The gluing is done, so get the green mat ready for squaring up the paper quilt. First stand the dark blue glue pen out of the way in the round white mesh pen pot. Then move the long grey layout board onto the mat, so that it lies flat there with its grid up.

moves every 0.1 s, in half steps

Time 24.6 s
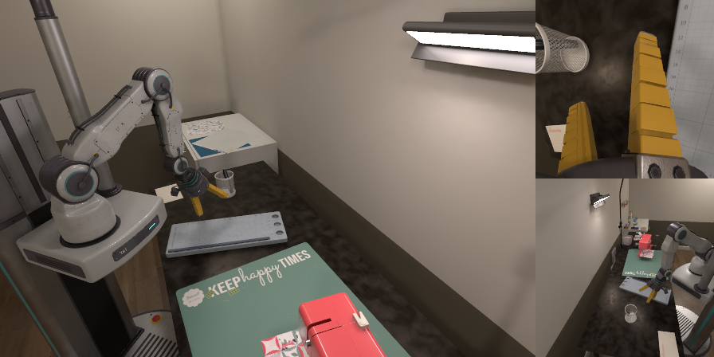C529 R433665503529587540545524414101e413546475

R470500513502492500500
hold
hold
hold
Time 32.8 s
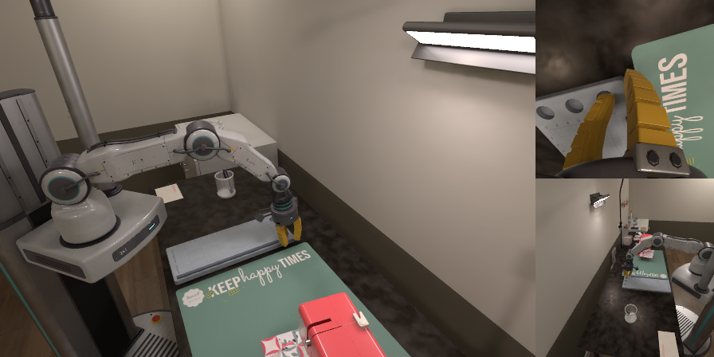C529 R508679455512599503543498410030e451577439

hold
hold
hold
hold
R501492494
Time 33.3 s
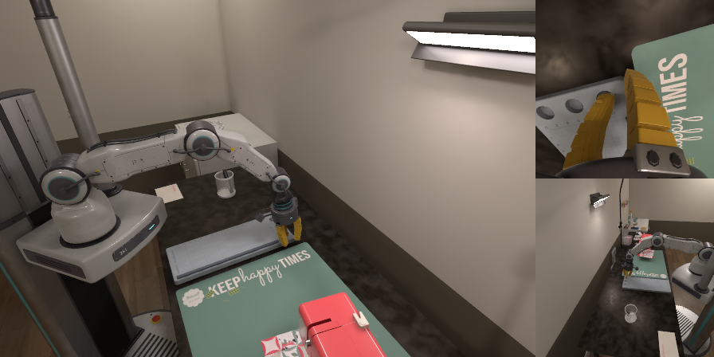C529 R508679455512599503543498410030e451577439

R499484488500504500500
R499484474500508500500
R498492462500510500500
R496498445500514500500
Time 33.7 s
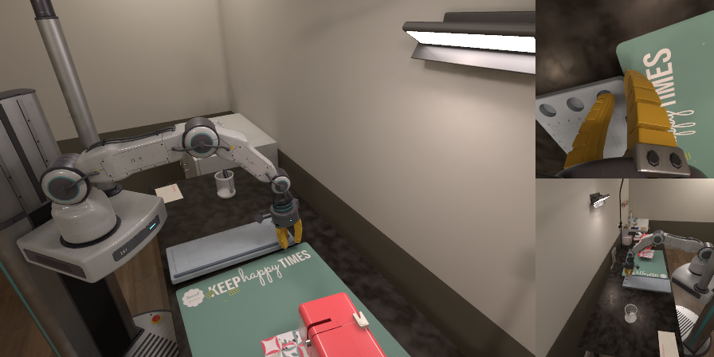C529 R508677450512599503538498408030e451574436

R495496435502518500500
R498496427502520500500
R500498426502520500500
R504498430500520500500
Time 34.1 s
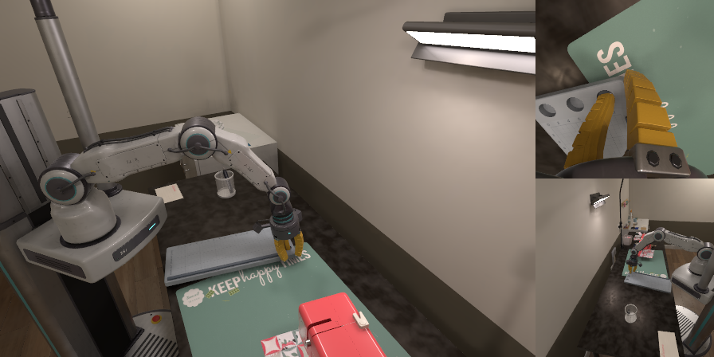C529 R508677433513599501523498403030e452571427

R507500436500518500500
R508502447500514500500
R505504456500512500500
R504504464500510500500
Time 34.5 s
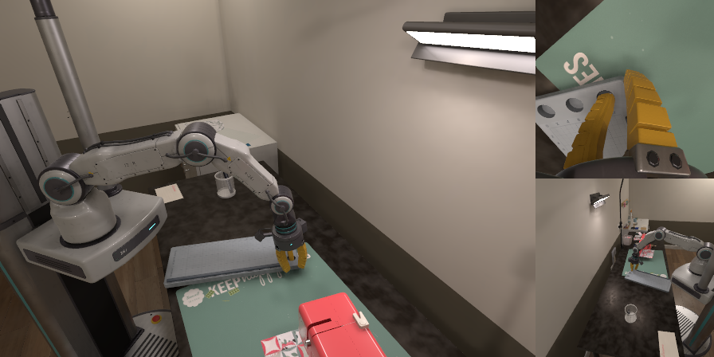C529 R510678423513599500513499401030e453572421

R504506466500508500500
R502506466500508500500
R500506464500510500500
R500506464500510500500
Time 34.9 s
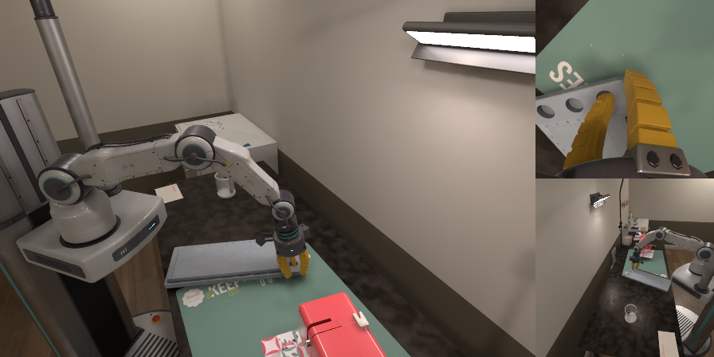C529 R510678417513599500508499400030e453573417

R500504464500508500500
R500500466500508502500
R501494468500508500500
R507486473500506500500
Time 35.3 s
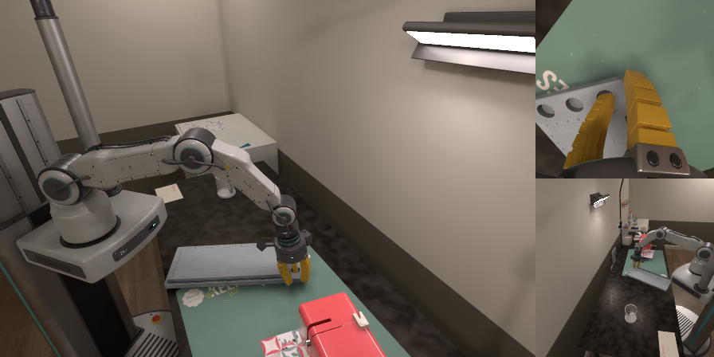C529 R511677410513599499501499400030e453573413

R513482477
R520486482
R530494485
R544496487
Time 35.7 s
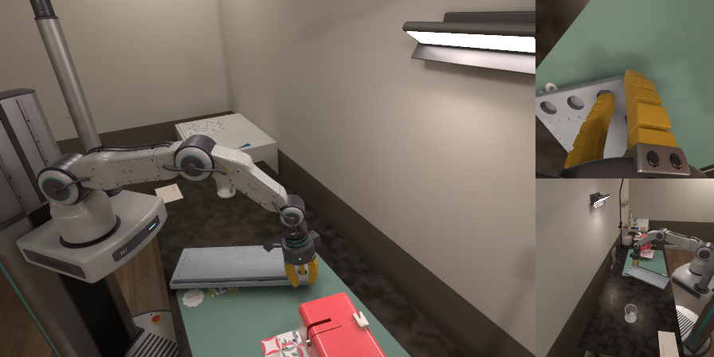C529 R517676406512599499500499400030e454577410

R550498487
R539500490
R523504494500500498500
R510508497
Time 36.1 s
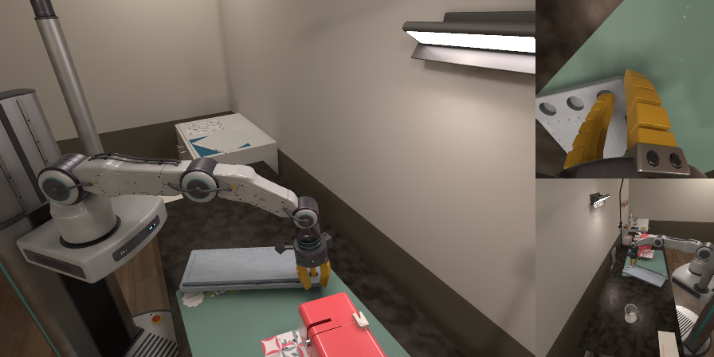C529 R524677405512599499501499400029e454591410

R502512498
hold
hold
R498504496500502500513
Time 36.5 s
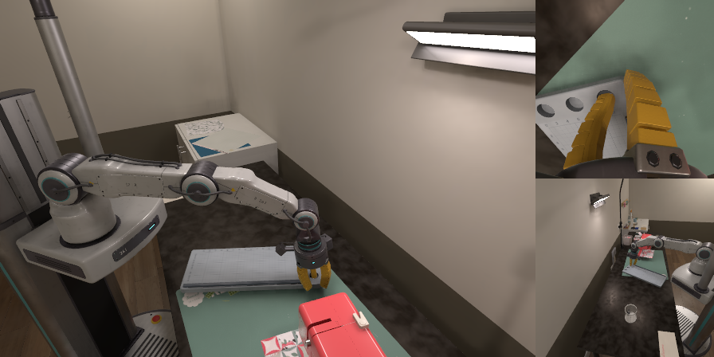C529 R524678405512599499501499400030e454593410

hold
R499504494
R499504494
hold
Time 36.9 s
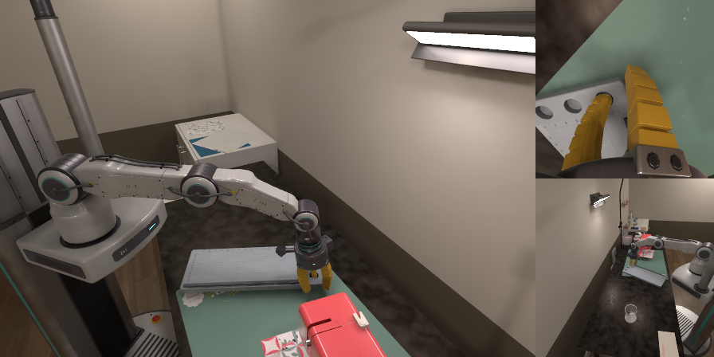C529 R524678404512599499501499400042e454594409

hold
R496482500500500500540
R494466501500500498540
R483470512500502496540
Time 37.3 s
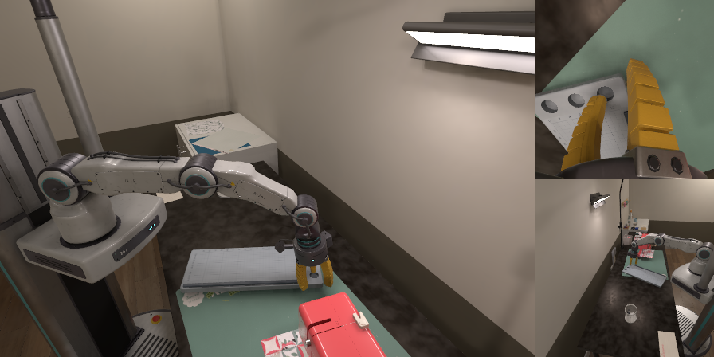C529 R523674405514599499500499400062e454588409

R469486525501504494540
R464490530501504494535
R456490535503506492500
R445492544503506490500
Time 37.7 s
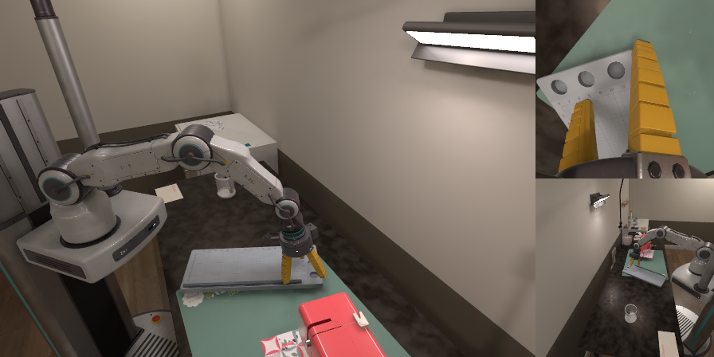C529 R515672412519598499496500400095e453571413

R434490553503506490500
R427490560505506489500
R423490564505506489500
R420490566507504489500
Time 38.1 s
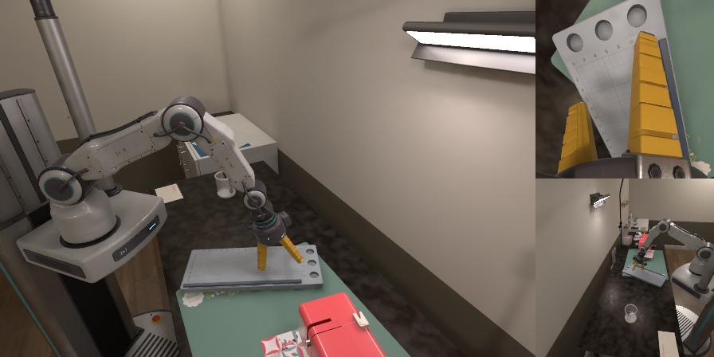C529 R499670426529596502492504400101e448556421

R420490568507504487500
R422490568509502487500
R422490568509500489500
R422490570511500489500
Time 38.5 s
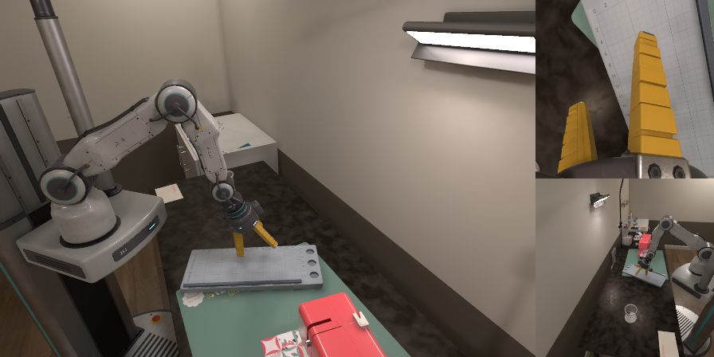C529 R481668440538592508492512401101e443548430

R422490570513498489500
R422490570513496491500
R426490566513496491500
R442492554511496493500
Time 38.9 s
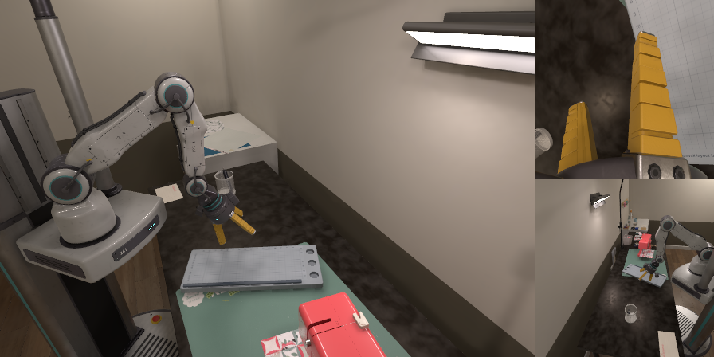C529 R465665454545588518495522403101e438545442

R458496538509496495500
R478498522
hold
hold
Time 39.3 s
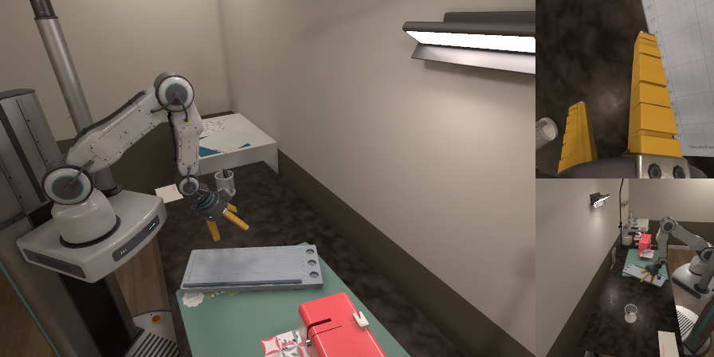C529 R461665458546586521497525403101e436546446

hold
hold
R500502498
R500516498500500500500
R500532498
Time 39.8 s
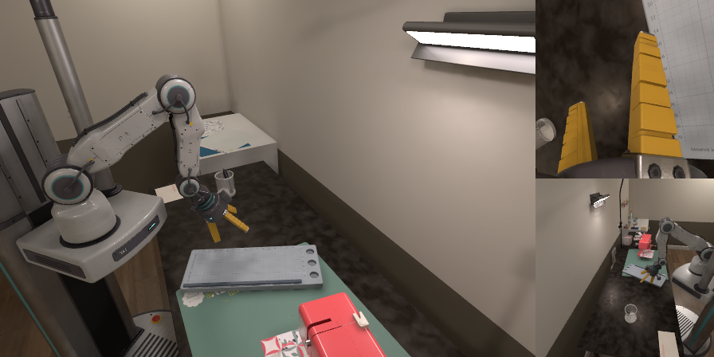C529 R461667458546587521497525403101e437547447

R500538498
R501534494
R500520486500504500500
R501508476500506500500
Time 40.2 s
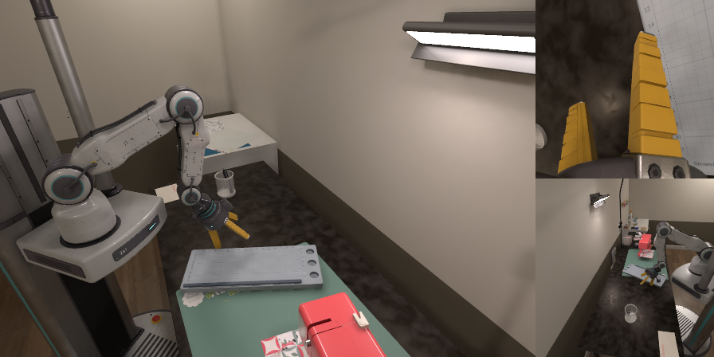C529 R461673457546587520495525403101e441555448

R501502468500508500500
R500500462500510500500
R501498458500510500500
R501498456500510500500
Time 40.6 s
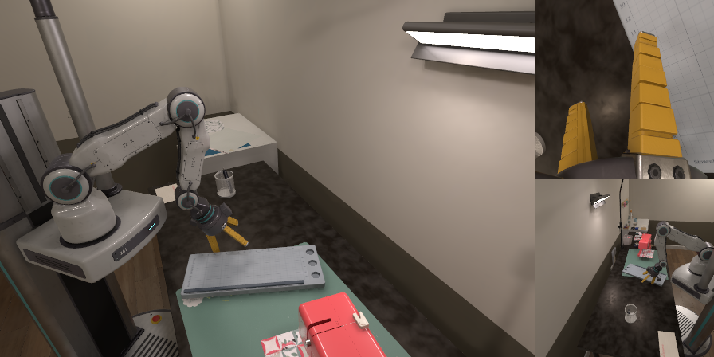C529 R461673449547587517488525404101e443555443

R503496454500512500500
R503498454500512500500
R503498454500512500500
R503498452500512500500
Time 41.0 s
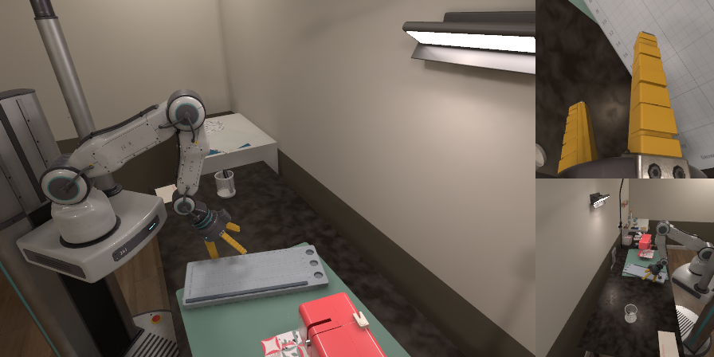C529 R462673440549587512479525406101e445555436

R505498452500512500500
R505498454500512500500
R507496454500512500500
R507496453500512500500
